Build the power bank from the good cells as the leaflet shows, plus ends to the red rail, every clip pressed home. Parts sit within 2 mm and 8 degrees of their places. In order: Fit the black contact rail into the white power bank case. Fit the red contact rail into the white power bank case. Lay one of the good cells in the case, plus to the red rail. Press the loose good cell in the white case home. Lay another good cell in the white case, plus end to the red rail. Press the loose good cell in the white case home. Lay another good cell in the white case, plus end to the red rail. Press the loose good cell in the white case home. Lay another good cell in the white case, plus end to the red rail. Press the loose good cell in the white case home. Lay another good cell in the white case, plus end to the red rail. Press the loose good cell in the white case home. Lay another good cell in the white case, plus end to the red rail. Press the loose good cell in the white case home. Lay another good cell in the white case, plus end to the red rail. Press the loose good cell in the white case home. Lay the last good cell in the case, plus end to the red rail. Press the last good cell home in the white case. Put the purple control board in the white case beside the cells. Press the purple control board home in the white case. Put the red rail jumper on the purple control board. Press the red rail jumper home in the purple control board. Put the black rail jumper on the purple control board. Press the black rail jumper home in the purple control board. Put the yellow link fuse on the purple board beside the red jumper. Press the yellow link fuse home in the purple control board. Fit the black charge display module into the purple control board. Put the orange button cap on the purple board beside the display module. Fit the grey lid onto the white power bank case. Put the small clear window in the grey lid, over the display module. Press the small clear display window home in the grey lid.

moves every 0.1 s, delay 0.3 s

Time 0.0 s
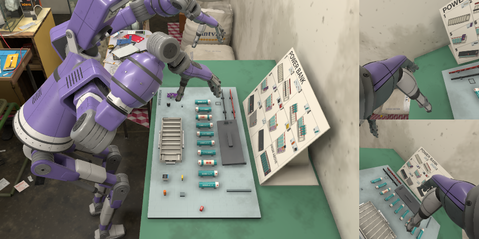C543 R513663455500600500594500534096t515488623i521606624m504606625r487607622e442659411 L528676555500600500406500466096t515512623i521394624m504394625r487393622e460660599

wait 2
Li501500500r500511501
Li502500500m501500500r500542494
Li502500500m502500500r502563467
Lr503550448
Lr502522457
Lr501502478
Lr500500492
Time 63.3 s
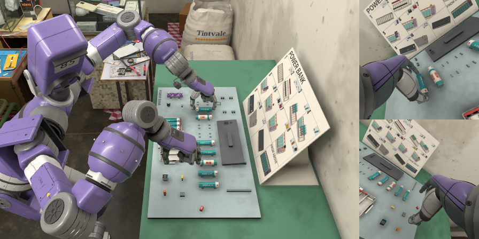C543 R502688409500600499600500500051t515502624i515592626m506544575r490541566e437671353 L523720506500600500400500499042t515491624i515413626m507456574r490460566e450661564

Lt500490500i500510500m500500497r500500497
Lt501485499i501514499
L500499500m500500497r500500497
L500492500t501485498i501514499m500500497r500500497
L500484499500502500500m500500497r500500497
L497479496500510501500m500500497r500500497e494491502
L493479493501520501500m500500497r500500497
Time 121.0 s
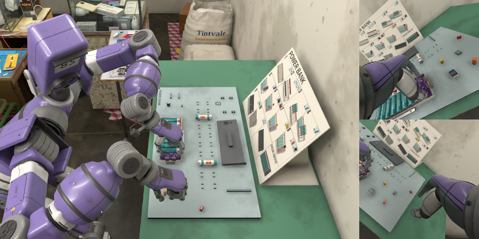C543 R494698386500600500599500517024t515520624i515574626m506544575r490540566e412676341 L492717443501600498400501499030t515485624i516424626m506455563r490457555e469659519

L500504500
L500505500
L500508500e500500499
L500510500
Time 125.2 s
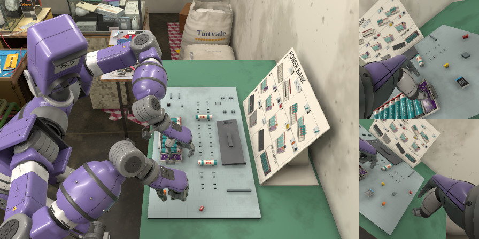C543 R496699386500600500599500511016t515525624i515568626m506544575r490540566e414675342 L500719443498600500400498499032t516486625i515420625m506457574r490460566e469660518

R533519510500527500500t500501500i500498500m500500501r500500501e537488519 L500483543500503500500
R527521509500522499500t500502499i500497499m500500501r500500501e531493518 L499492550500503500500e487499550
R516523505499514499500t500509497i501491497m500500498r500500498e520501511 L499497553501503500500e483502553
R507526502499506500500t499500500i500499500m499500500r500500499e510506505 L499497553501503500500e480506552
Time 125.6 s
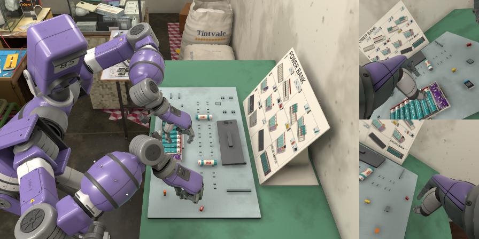C543 R508705390499600501597501477007t516531624i516562625m506544573r490540565e427672347 L499706450500600500400500501032t515486625i515420625m506457574r490460566e466654526

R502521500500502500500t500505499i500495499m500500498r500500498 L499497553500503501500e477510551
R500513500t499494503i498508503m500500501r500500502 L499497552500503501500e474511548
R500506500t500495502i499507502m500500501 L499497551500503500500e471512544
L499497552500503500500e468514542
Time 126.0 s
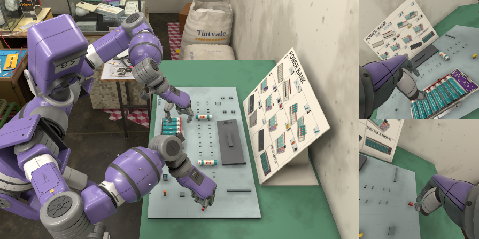C543 R516715393499600500590501456000t516537622i517554623m506544573r490540565e437671353 L499703472500600500400500505032t515486624i515420625m506457574r490460566e459655548

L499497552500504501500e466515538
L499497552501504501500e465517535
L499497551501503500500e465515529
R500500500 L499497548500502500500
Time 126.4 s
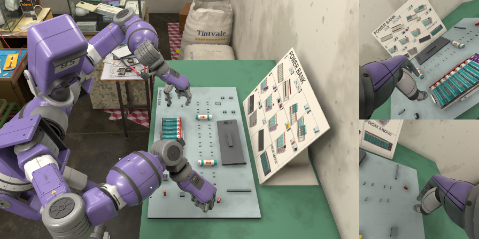C543 R516718393500600500590500455006t515531624i515562626m506544574r490540566e437672352 L498702495500600499401500510032t515486624i515420625m506457574r490460566e446661568

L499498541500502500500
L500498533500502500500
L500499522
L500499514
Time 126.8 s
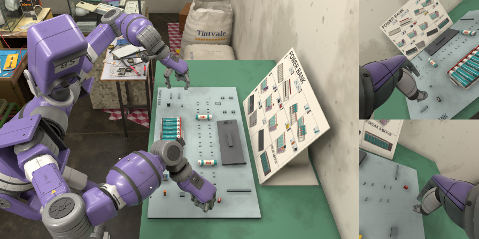C543 R516718393500600500590500456007t515531625i515562626m506544574r490540566e437672352 L497700517500600500401500515032t515486624i515420625m506457574r490460566e430668582

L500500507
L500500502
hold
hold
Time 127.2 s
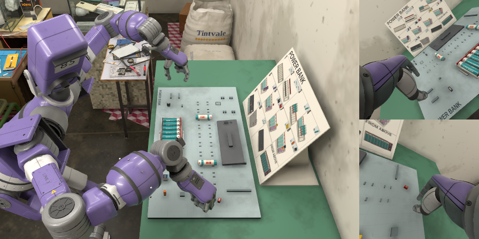C543 R516718393500600500590500456007t515531625i515562626m506544574r490540566e437672352 L497700528500600499401500517032t515486624i515420625m506457574r490460566e423672586

R501491500
R504483502
R518483509 L500500500500501500500
R531489516
R532501517
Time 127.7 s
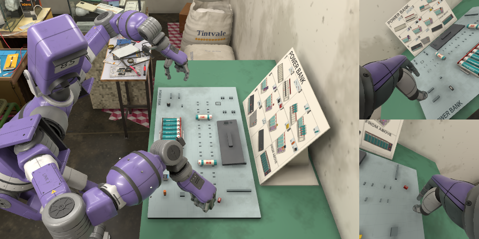C543 R516717393500600500590500456007t515531625i515562626m506544574r490540566e437672353 L497700528500600500401500517032t515486624i515420625m506457574r490460566e423672586

R525513513
R514516506500499499500
R504513502
R500508500
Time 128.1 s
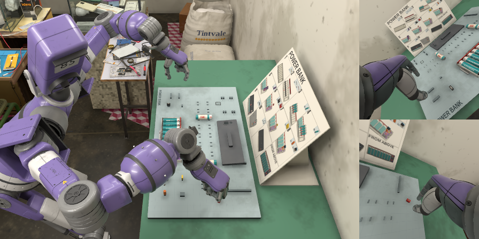C543 R525712397499600500590501456007t515531625i515562626m506544574r490540566e446669360 L497700529500600500402500518032t515486624i515420625m506457574r490460566e423672586

hold
hold
hold
hold
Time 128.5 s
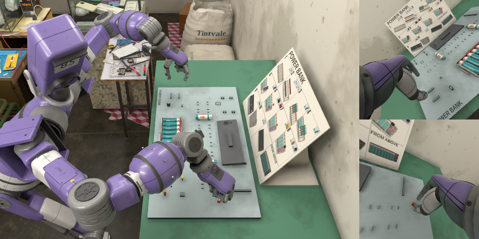C543 R530718400500600500590500456007t515531625i515562626m506544574r490540566e449671362 L497700528500600500402500518032t515486624i515420625m506457574r490460566e423672586

R499504500499500500500
R499508500
R500509500
R500507500t500504500i500497500
R500504500t500506500i501494500
R500502500t500506500
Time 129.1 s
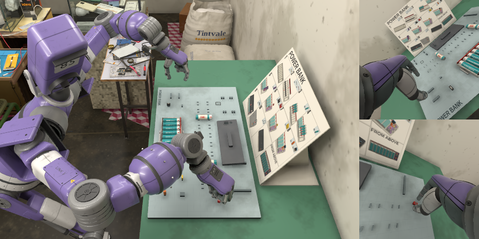C543 R530720400500600499590500456007t515531625i515562626m506544574r490540566e449672362 L497700529500600500402500518032t515486624i515420625m506457574r490460566e423672586

Rt500505500i501494500
Rt500505500i501494500
Rt500503499i500496499r500500499
Rt501507497i501492496m500500497r500500497
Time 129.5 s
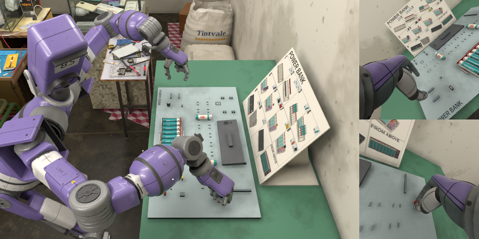C543 R530722400500600499590500456001t515535625i516559626m506544574r490540566e449673362 L497700528500600500402500518032t515486624i515420625m506457574r490460566e423672586

hold
Rt501510497i502491497m500500497r500500497
Ri501492498m500500497r500500497
Ri501491498m500500497r500500497
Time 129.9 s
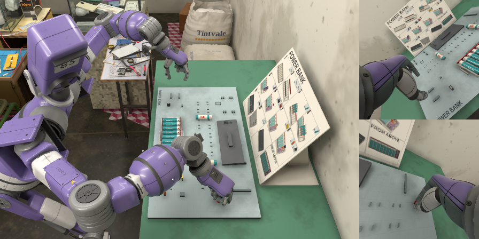C543 R530722400500600500590500456000t515536625i516556626m506544574r490540566e449673362 L497700529500600500402500518032t515486624i515420625m506457574r490460566e422672586

R500499500
R500493500m500500497r500500497
R499485502
R495476508500498500500m500500497r500501498
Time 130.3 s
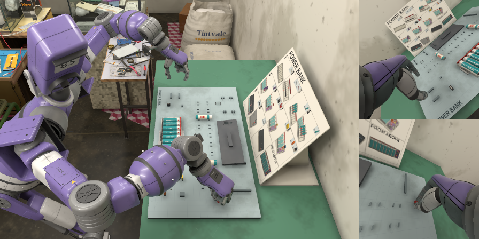C543 R530722400500600500590500456000t515538624i516556626m506544570r490540562e449673362 L497700529500600500402500518032t515486624i515420625m506457574r490460566e423672586

R489473516500495500500
R481482527500492500500e497487501
R474494537500489501500m500501499r500501499
R471499542500487501500
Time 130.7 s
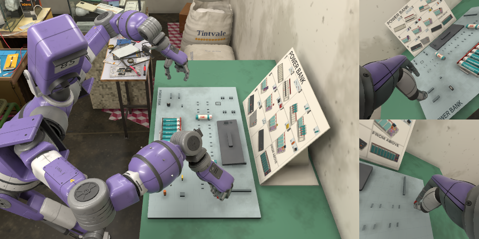C543 R529716401500600500590500457000t515538624i516556626m506544566r490541558e449670362 L497700528500600500402500518032t515486624i515420625m506457574r490460566e423672586

R471500543500488500500
R471501542500488500500
R470500543500487501500
R472500540500488501500
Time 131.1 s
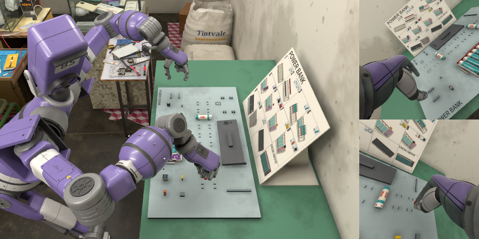C543 R518711416500600499596500472000t515538624i516556626m506545565r490542557e448667363 L497700529500600500402500518032t515486624i515420625m506457574r490460566e423672586

R474501537500489501500
R479507530500491501500
R485512521500494500500e507498509
R492513511501497500500e504502504
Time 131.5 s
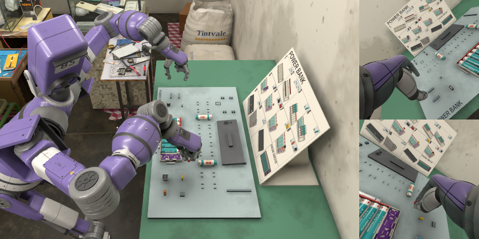C543 R506711434500600499599499490000t515538624i516556626m506545564r490542557e451665367 L497700528500600500402500518032t515486624i515420625m506457574r490460566e423672586

R498511504e502504501
R500506500
hold
R500500500
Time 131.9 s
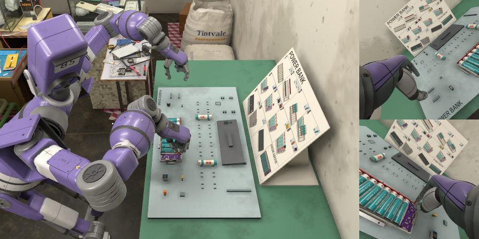C543 R498715444501600499600499500000t515538624i516556626m506545564r490542557e454665370 L497700529500600500402500518032t515486624i515420625m506457574r490460566e423672586

hold
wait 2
R500502499501501499500
R500504498501503498500
R500505498
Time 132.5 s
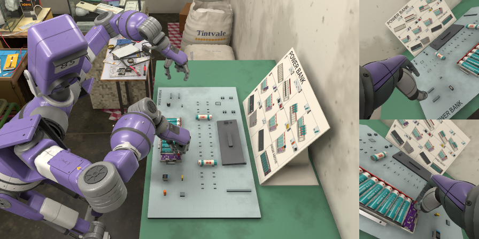C543 R498717444500600499600500500000t515538624i516556626m506545564r490542557e454665370 L497700528500600500402500518032t515486624i515420625m506457574r490460566e423672586

R500504500t501506498i501493497
R500503500t500502499i500497499
R500502500t500499500i500501500
R500501500t500499500i500502500
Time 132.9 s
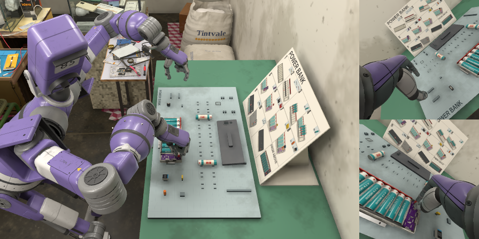C543 R499718443502600500600498497000t515537624i516556626m506545564r490542557e454666370 L497700528500600500402500518032t515486624i515420625m506457574r490460566e423672586

Rt500499500i500502500
Rt500498500i500503500
Rt500495500i499507500m500500501r500499501
R500497500t500496500m500498504r500499505
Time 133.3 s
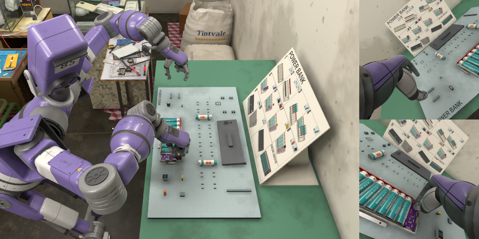C543 R499719443502600500600498497001t515535625i516557626m506545564r490542557e455667370 L497700528500600500402500518032t515486624i515420625m506457574r490460566e423672586

R500494500t500499500i499503500m500499503r500499505
R500493500m500498505r500499506
R500494500i500498500r500499504
R500496500m500499504
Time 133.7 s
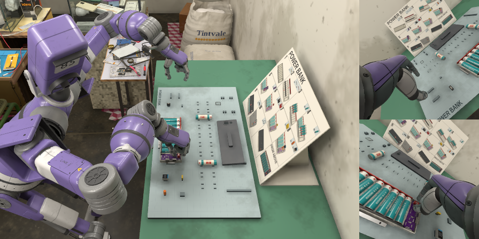C543 R499718443502600500600498497007t515531625i515563626m506544567r490541560e455667370 L497700528500600500402500518032t515486624i515420625m506457574r490460566e423672586

Rr500500502
Rm500500502
Rm500501502
hold
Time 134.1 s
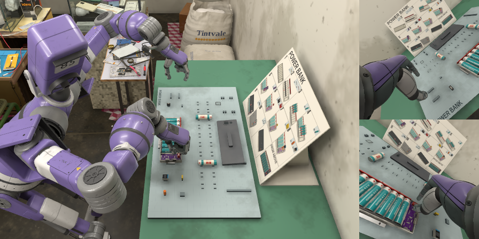C543 R498716443502600500600498497005t515532625i515562626m506542571r490540565e454666370 L497700528500600500402500518032t515486624i515420625m506457574r490460566e423672586

Rm500501501
R501500500
R504500500
R508501500500501501500
R509502500500501502500
R507502500
R503503500
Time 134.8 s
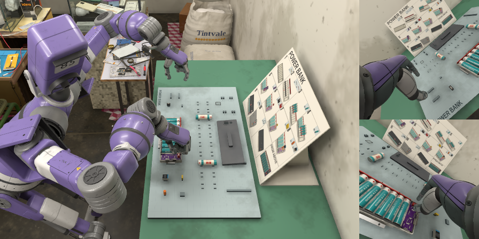C543 R499716443502600500600498497005t515532625i515561626m506543574r490540566e454666370 L497700528500600500402500518032t515486624i515420625m506457574r490460566e423672586

R501505500
R500506500
R500508500
R500510500
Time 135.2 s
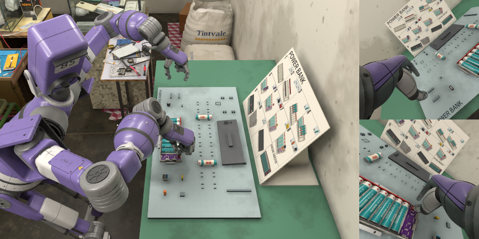C543 R502717443500600500600500496005t515532625i515561626m506543574r490540566e455666371 L497700529500600500402500518032t515486624i515420625m506457574r490460566e423672586

R501511499
R501511499t501500500
hold
Rt502500500
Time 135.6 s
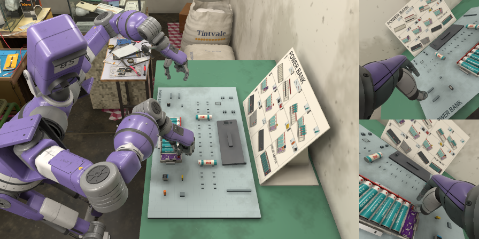C543 R502717444500600501600500496005t514532624i515561626m506543574r490540566e455667371 L496700529500600500402500518032t515486624i515420625m506457574r490460566e423672586

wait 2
R501506499t502500501
R501501499
R501492499t502500501
R500485500
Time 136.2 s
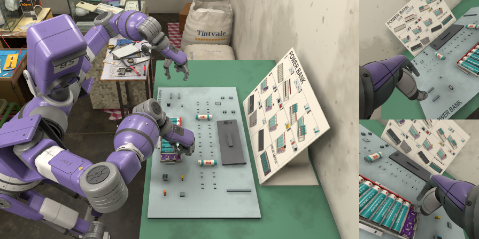C543 R502718444500600501600500496005t514532624i515561626m506543574r490540566e456667371 L496700529500600500402500518032t515486624i515420625m506457574r490460566e423672586

R499487500t500501500
Rt499500500
hold
R501500500
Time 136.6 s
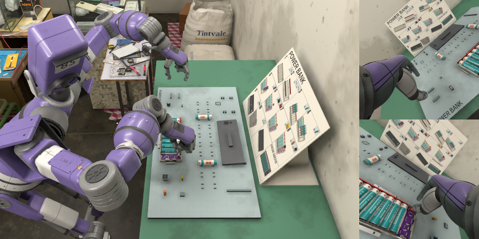C543 R502714443500600500600500496005t516532625i515561626m506543574r490540566e455665371 L497700528500600500402500518032t515486624i515420625m506457574r490460566e423672586

hold
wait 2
R500504501
R500508501500499501500
R500509500
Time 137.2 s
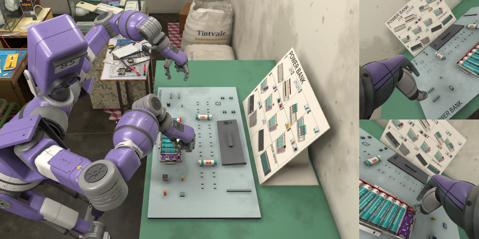C543 R502713443500600500600500496005t515532625i515561626m506543574r490540566e455665371 L497700528500600500402500518032t515486624i515420625m506457574r490460566e423672586

R500507500
R499507500
R500506500
R500506500
